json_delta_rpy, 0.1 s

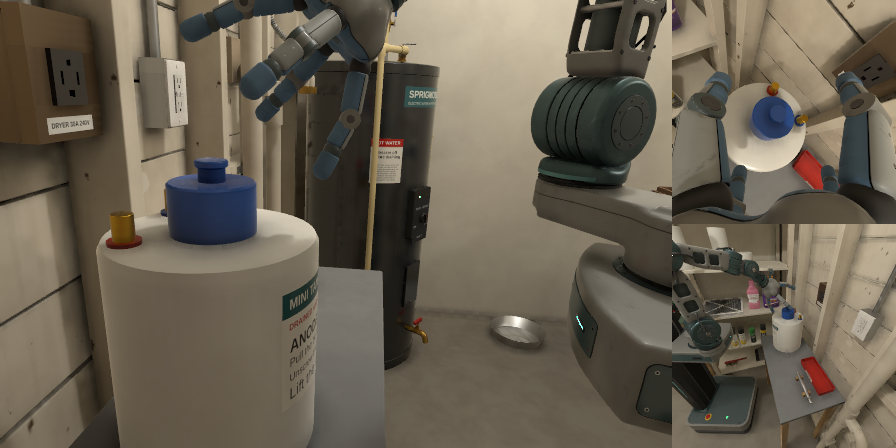R 513 183 387, 57 44 -70, 47 -87 -16, 160, tips 0 -93 158, 93 0 158, 0 93 158, -93 0 158. Camera 262 591 399, 36 -89 -29, -92 -38 4

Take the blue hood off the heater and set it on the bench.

{"arm": {"position": {"x": 1.5, "y": 1.6, "z": -1.2}, "rotation": {"roll": -0.7, "pitch": 0.8, "yaw": 0.0}, "thumb": {"thumb_x": 0.0, "thumb_y": 4.5, "thumb_z": 0.0}, "index": {"index_x": -4.5, "index_y": 0.0, "index_z": 0.0}, "middle": {"middle_x": 0.0, "middle_y": -4.4, "middle_z": 0.0}, "ring": {"ring_x": 4.5, "ring_y": 0.0, "ring_z": 0.0}}}
